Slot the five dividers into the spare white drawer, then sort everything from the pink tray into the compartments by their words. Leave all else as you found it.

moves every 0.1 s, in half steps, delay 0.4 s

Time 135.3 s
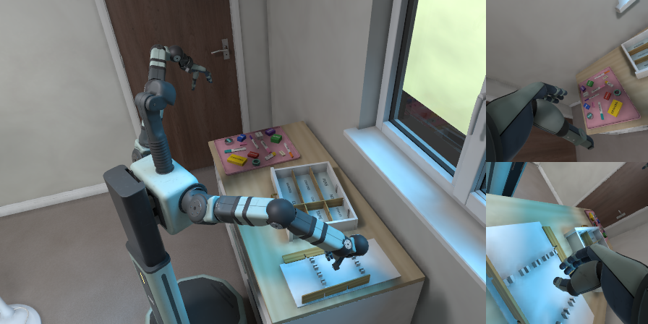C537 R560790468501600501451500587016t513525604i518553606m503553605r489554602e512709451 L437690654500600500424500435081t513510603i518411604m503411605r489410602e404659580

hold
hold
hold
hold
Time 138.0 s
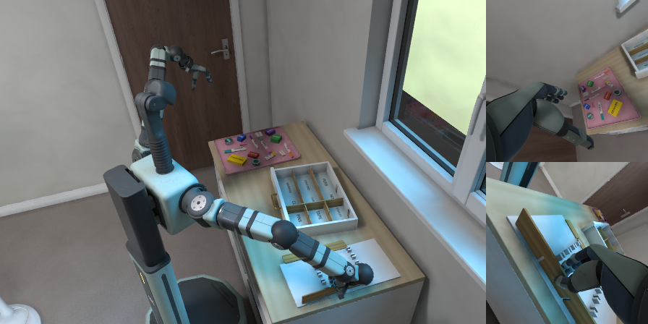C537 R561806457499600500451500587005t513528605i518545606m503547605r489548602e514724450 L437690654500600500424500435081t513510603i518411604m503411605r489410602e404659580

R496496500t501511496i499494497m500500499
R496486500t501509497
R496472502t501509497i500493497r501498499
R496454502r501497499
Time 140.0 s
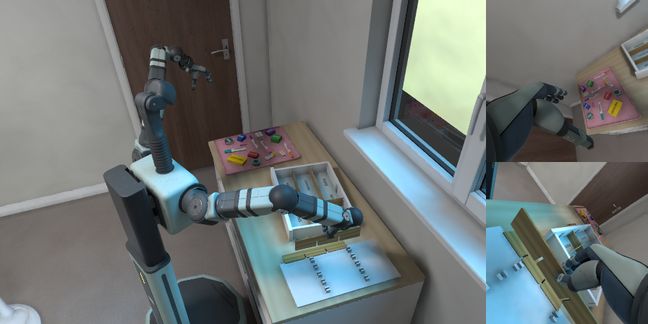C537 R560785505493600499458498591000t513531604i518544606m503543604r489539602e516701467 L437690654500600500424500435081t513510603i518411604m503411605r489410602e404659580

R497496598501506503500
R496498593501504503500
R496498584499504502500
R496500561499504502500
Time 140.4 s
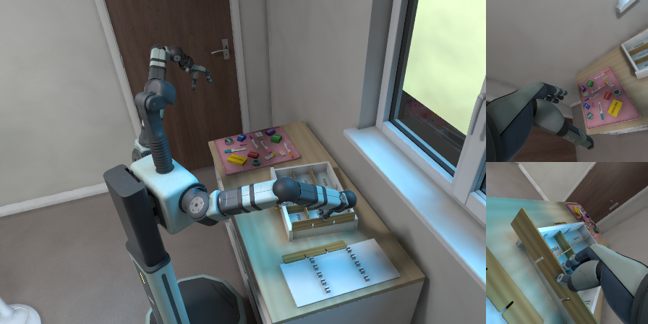C537 R559785528491600498462498592000t513531604i518544606m503543604r489539602e519703478 L437690654500600500424500435081t513510603i518411604m503411605r489410602e404659580

R497504536
R498502515
hold
hold
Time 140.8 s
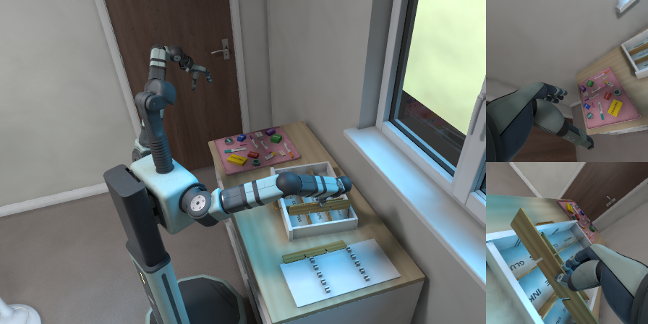C537 R559785546489599498464498593001t513531605i518544606m503543604r489539602e521707489 L437690654500600500424500435081t513510603i518411604m503411605r489410602e404659580

hold
hold
hold
hold
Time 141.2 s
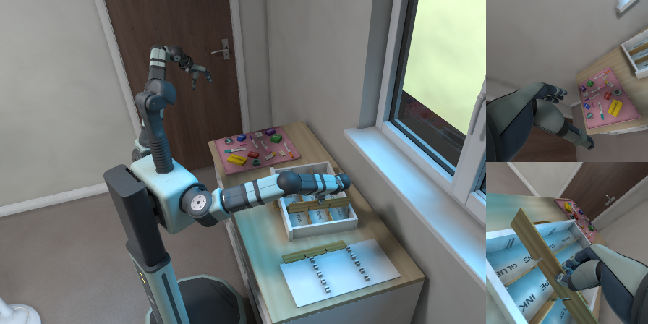C537 R559786548489599498465498594001t513531605i518544606m503543604r489539602e521708490 L437690654500600500424500435081t513510603i518411604m503411605r489410602e404659580

R498498496
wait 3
R501510503506506501500
R503520507510512503500
R502524504508508502500
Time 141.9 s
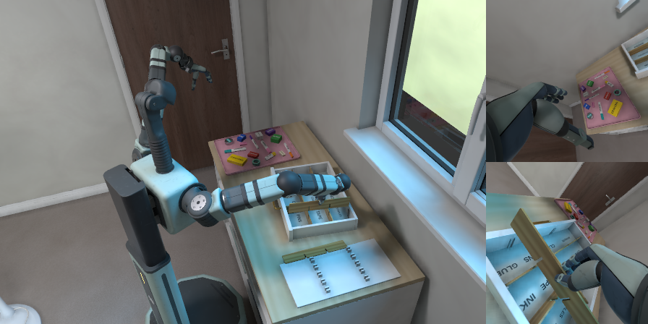C537 R559786547489599498465498594001t513531605i518544606m503543604r489539602e521708490 L437690654500600500424500435081t513510603i518411604m503411605r489410602e404659580

R499520502
R497518501
R497514501
R497508501
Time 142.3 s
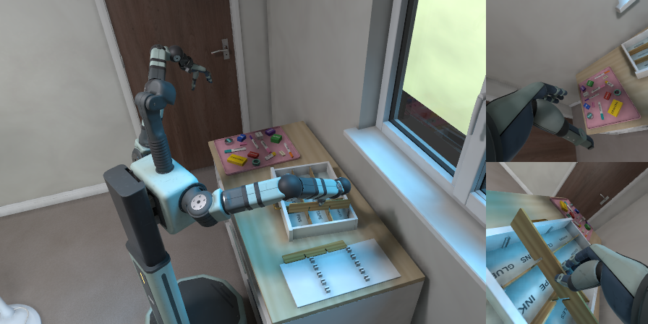C537 R560789548487599504470493595001t513531605i518544606m503543604r489539602e522712488 L437690654500600500424500435081t513510603i518411604m503411605r489410602e404659580

hold
hold
hold
hold
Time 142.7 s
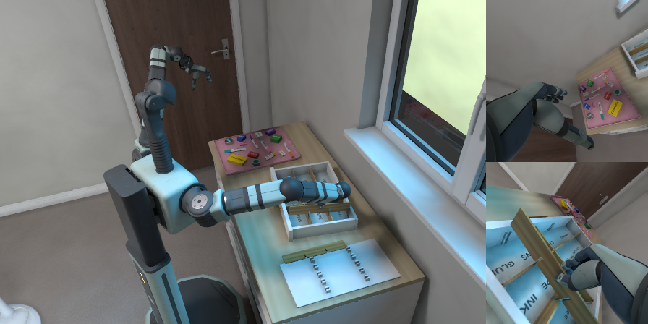C537 R560793549487599504470492595001t513531605i518544606m503543604r489539602e523714489 L437690654500600500424500435081t513510603i518411604m503411605r489410602e404659580

R502498501
R504498500
R500506500501502494500
R496514500501502487500t498508497
R494514499501500487500
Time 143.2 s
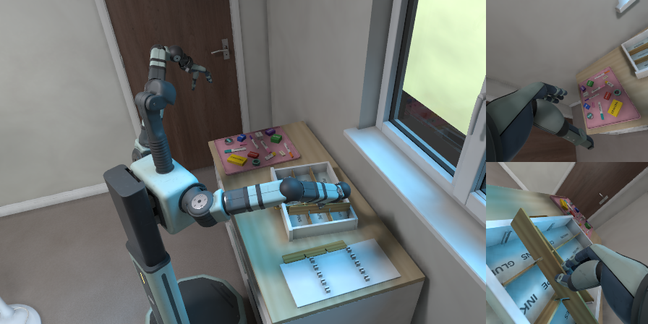C537 R560793549487599504470492595000t513531605i518544606m503543604r489539602e523715489 L437690654500600500424500435081t513510603i518411604m503411605r489410602e404659580

R494510499502500489500
R494510499502500492500
R494510499501500494500
R494506499
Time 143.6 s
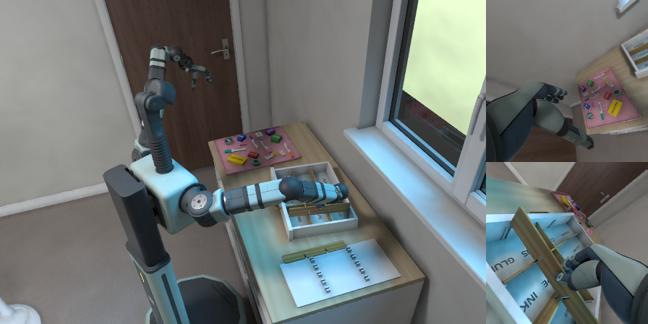C537 R560796549494600505470494595000t514531604i518544606m503543604r489539602e522713489 L437690654500600500424500435081t513510603i518411604m503411605r489410602e404659580

R494500499
hold
R496498500t497508497
hold
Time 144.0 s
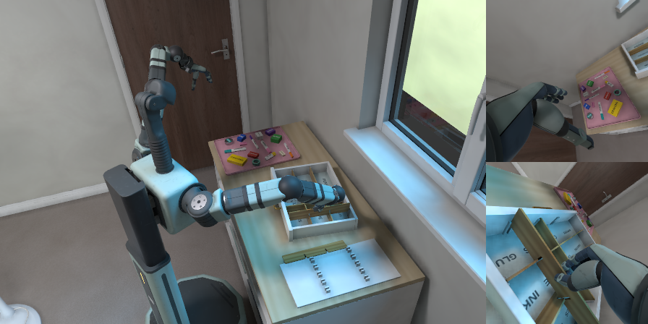C537 R559798548498600506469494595000t514531604i518544606m503543604r489539602e522712488 L437690654500600500424500435081t513510603i518411604m503411605r489410602e404659580

hold
hold
R498504499t499515494i499490495m500498498r501497498
R498512499t501523489i498484492m501495497r501496498
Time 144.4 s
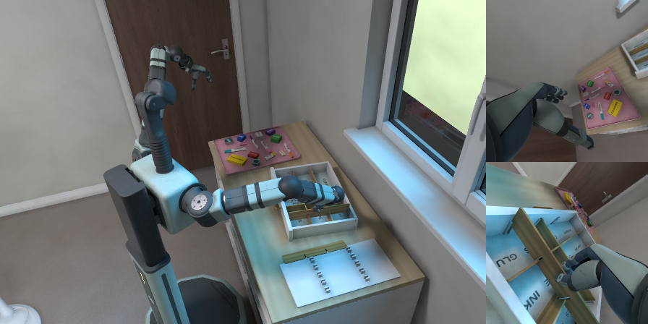C537 R559798548498600506470494595000t513531604i518544606m503543604r489539602e522712488 L437690654500600500424500435081t513510603i518411604m503411605r489410602e404659580

R497524501t501525488m501495497
R496532500i498484492r501496498
R496534500r501495497
R496530500t500519492i497488495m500497499r501496498
R496516500t500506498i499496499m500499500r500499499
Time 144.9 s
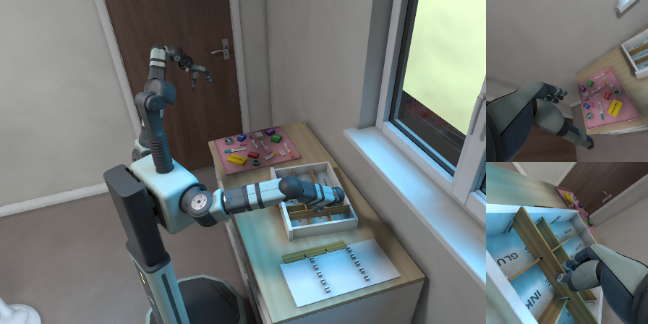C537 R559800548498600506470494595000t513532604i518543605m504542603r490539602e523714489 L437690654500600500424500435081t513510603i518411604m503411605r489410602e404659580

R497500501500500500500t500499500i501500500m500501500r500501500
R498500499i502501500r500501500
Rt500499500m500501500r500501500
Ri501501500m500502500r500502500
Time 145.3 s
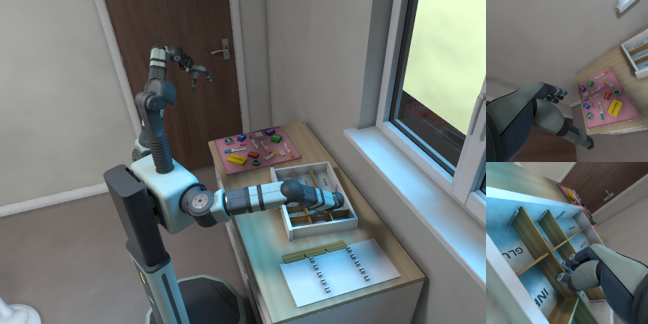C537 R559807548498600506469494595000t513532604i517543605m504542603r489539602e523718490 L437690654500600500424500435081t513510603i518411604m503411605r489410602e404659580

Rt500498500i501503500m500503500r500504500
Rt500494500i501509500m500507501r500508500
Rt499494500i500509499m500508501r500510500
Rt499496500i499506499r500510500
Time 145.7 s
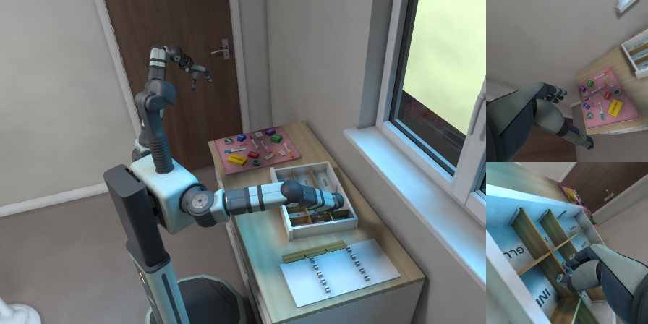C537 R559807548498600505469494595002t514529604i518545606m504543603r489540602e523719490 L437690654500600500424500435081t513510603i518411604m503411605r489410602e404659580

Rt499500500i499502500m499504501r500507500
hold
hold
R497484501i499500500
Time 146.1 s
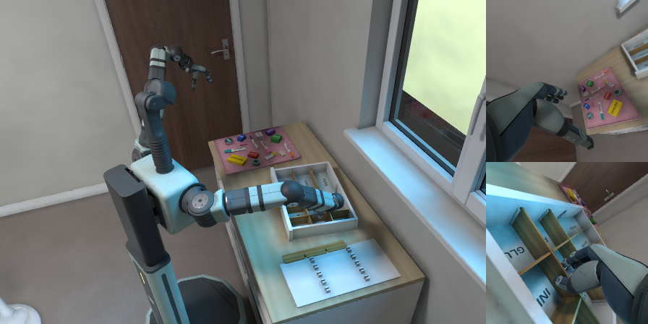C537 R559807548498600505469494595015t513524604i519553605m504550604r489549602e523719490 L437690654500600500424500435081t513510603i518411604m503411605r489410602e404659580

R497466501m500501500
R497444498
R495428492t500498500i500502500m500503500r500502500
R490428471494502499500t500495500i500505500m500506500r500506500
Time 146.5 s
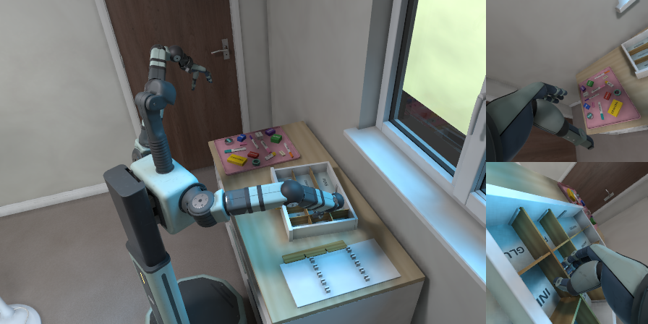C537 R559807548498600505469494595016t512525604i518554605m503553605r489554602e523718490 L437690654500600500424500435081t513510603i518411604m503411605r489410602e404659580

R483442443489502496500t500491500i500508500m500509500r500509500
R477466421486502496500t500489500i500511500m500510500r500511500
R473488409484504495500t500488500i500511500m500511500r500511500e478454459
R471500404484504495500t500488500i500512500m500511500r500511500
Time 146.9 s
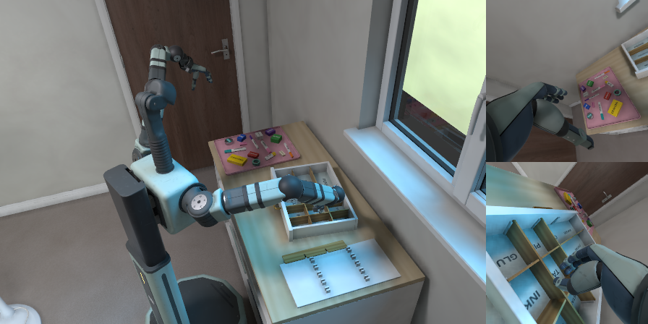C537 R559794547498600505470495595018t512524604i518555605m503555605r489555602e521706486 L437690654500600500424500435081t513510603i518411604m503411605r489410602e404659580

R473500405483504497500t500488500i500511500m500512500r500511500
R474498410481504496500t500488500i500512500m500512500r500512500
R476498418484502495500t500488500i500511500m500512500r500511500
R480498439489502496500t501488499i500509500m500511500r500509500
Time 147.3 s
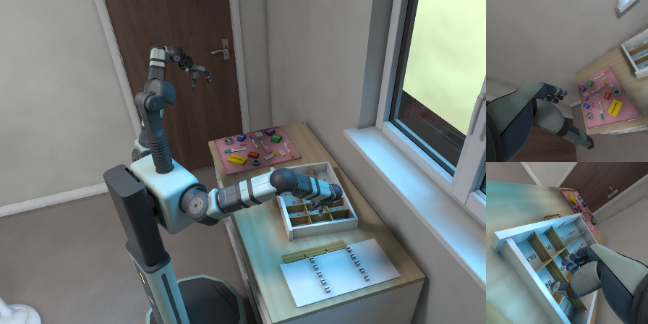C537 R554788529502600494472506596042t512512604i518567605m503567605r489567602e515694476 L437690654500600500424500435081t513510603i518411604m503411605r489410602e404659580

R488500462492502498500t501490499i500510499m500510500r500508500
R494500483r500506500
R499498495r500505500
hold
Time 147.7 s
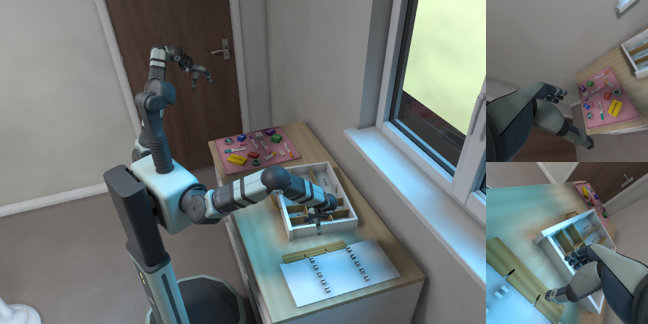C537 R549788510505598483475518595071t512498605i518581606m503581605r489581602e509686471 L437690654500600500424500435081t513510603i518411604m503411605r489410602e404659580

R497498501
hold
hold
hold
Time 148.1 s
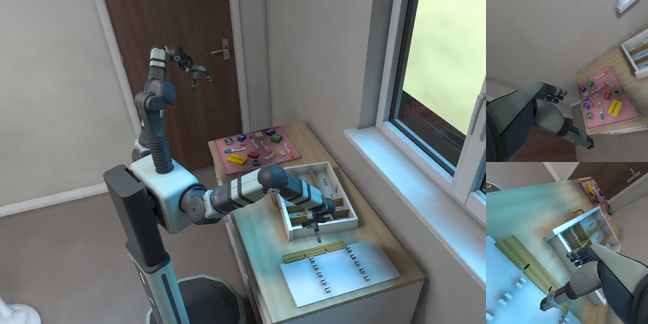C537 R548788506505598480476520595080t513490603i518588605m503589605r489589602e509686471 L437690654500600500424500435081t513510603i518411604m503411605r489410602e404659580

R496498502
hold
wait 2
Rm500499500
Ri499502499m500488500r500493501
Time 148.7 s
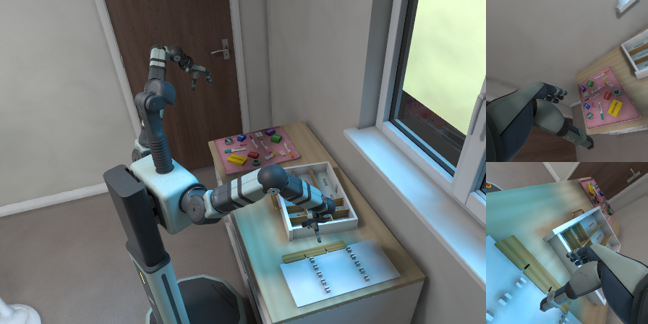C537 R548788506505598480476520595080t513490603i518588605m503589605r489590602e509686471 L437690654500600500424500435081t513510603i518411604m503411605r489410602e404659580

Ri497502499m501461488r501468497
Ri496502499m502453471r502447476
Ri496502499m502462460r502453458
Rm502482468r502475460
Rm501495483r501494476
hold
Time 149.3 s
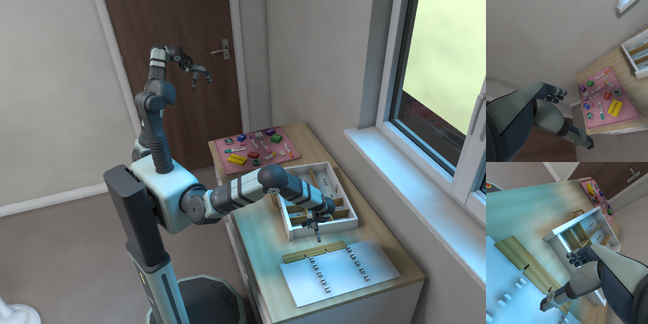C537 R548788506505598480476520595073t513490603i516587605m503564601r490570602e509686471 L437690654500600500424500435081t513510603i518411604m503411605r489410602e404659580

Rm500500498r500500495
R498504499t500503501i500497501
R498516499t500506501i500493501
R497528501t500509499i500490498
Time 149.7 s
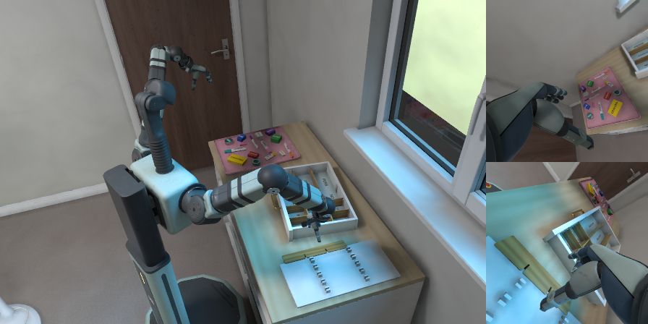C537 R548788506505598480476520595060t513490603i513589604m505537564r492533560e509686471 L437690654500600500424500435081t513510603i518411604m503411605r489410602e404659580

R497536501t500510494i500491494
R498538499t499507494i500495494
R498532499t499504494i500496494
R497520501t499504498i500497499
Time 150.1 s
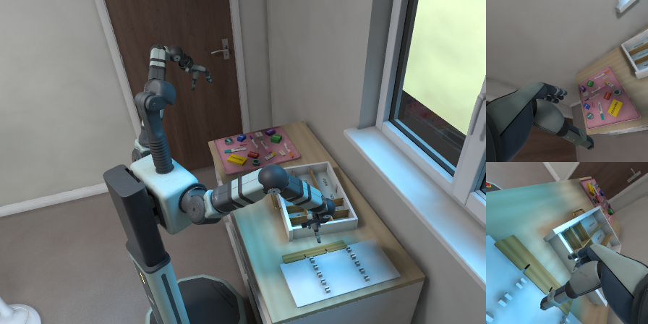C537 R548791506505598480476520595054t513494604i513584605m505537563r491534556e510688472 L437690654500600500424500435081t513510603i518411604m503411605r489410602e404659580

R497508501t501512499i501488499m500500498r500500498
Rt500501498i500500499m500499500r500500499
Rm500499500
Rm500500501r500500501
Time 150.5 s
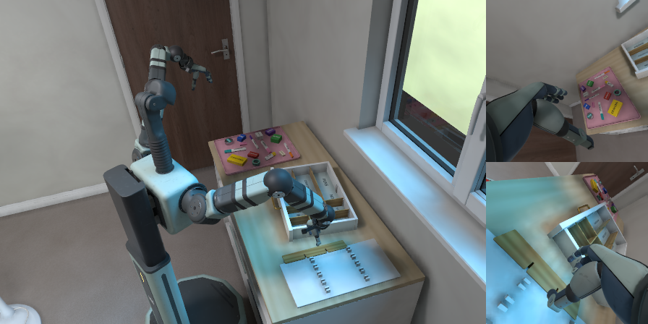C537 R548799506505598480476520595040t513503598i513575598m505537563r491534556e513692473 L437690654500600500424500435081t513510603i518411604m503411605r489410602e404659580

hold
hold
hold
R497510501
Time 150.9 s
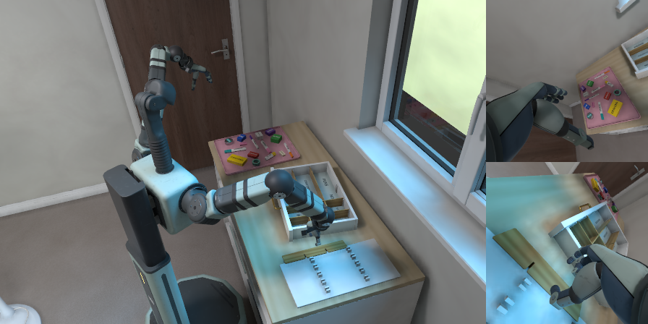C537 R548799506505598480476520595036t513506596i513573597m505536562r492534555e513693473 L437690654500600500424500435081t513510603i518411604m503411605r489410602e404659580

R499524502
R501538503
R501544505498500499500
R501542503
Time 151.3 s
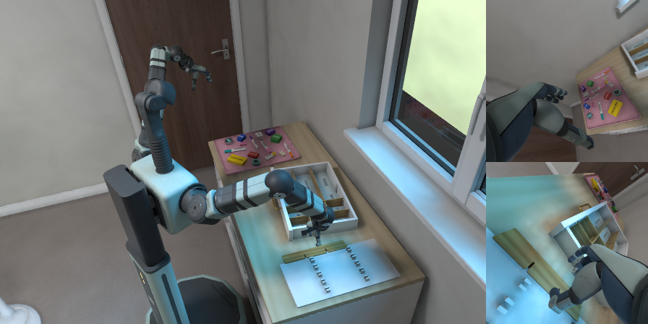C537 R548800506505598480476520595038t512505596i513574597m505537563r491534556e514693473 L437690654500600500424500435081t513510603i518411604m503411605r489410602e404659580

R499538502
R498530499500500500500
R498522499
R499518497
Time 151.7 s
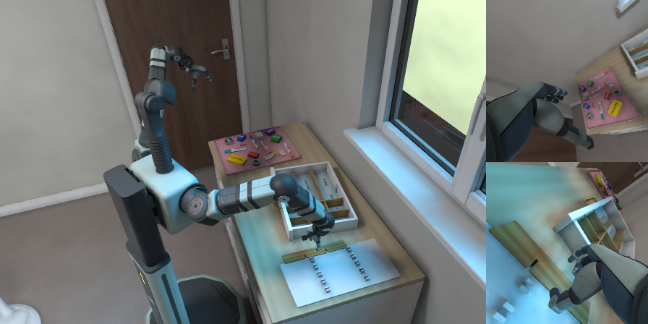C537 R549810507505598479476521595038t512505596i513574597m505537563r491534556e517700476 L437690654500600500424500435081t513510603i518411604m503411605r489410602e404659580

R499516497
R498514496
R499514495
R499514495t500501498i500499498
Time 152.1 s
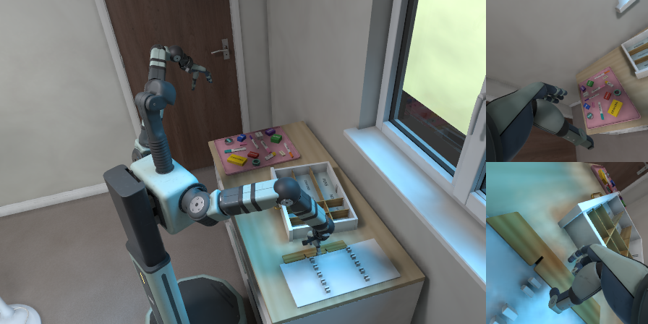C537 R549816507505598479476521595038t512505596i513574597m505537563r491534556e519705477 L437690654500600500424500435081t513510603i518411604m503411605r489410602e404659580

R500512493497502501500t500505495i500496496
Ri500496496
Rt500504496i500495498
Rt500505498i500495500
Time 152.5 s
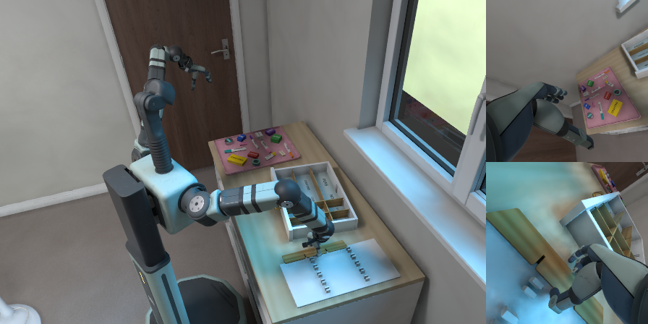C537 R549817507505598481475520595037t512505596i513572595m505537563r491534556e520707477 L437690654500600500424500435081t513510603i518411604m503411605r489410602e404659580

Rt501504499i500500501
Rt500500501i500499500
Rt500502500i500496499m500500498r500500498
R497502498m500500497
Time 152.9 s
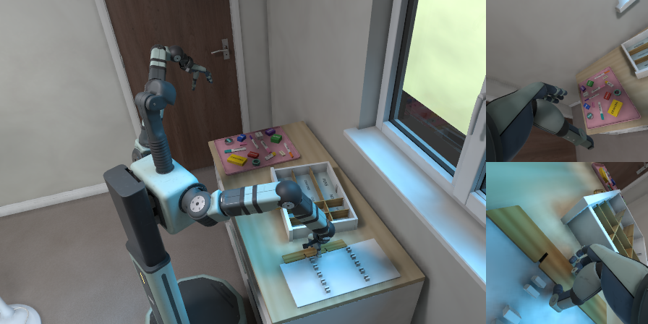C537 R549818507505598480476521595029t513510591i513568591m505537563r491534556e520707477 L437690654500600500424500435081t513510603i518411604m503411605r489410602e404659580

Rt501504499i501494499r500500497
Ri501494500m500500497
R497496498m500500497r500500498
R497490498t500503500r500500498
R497486498e495490492
